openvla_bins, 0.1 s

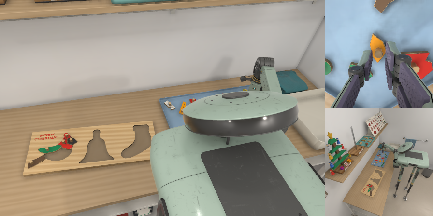R 482 -41 1369, -6 70 72, 46 -62 64, 19. Base. Camera 976, 6 -70 -72

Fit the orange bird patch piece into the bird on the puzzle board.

128 130 130 128 128 128 41 128 128 128
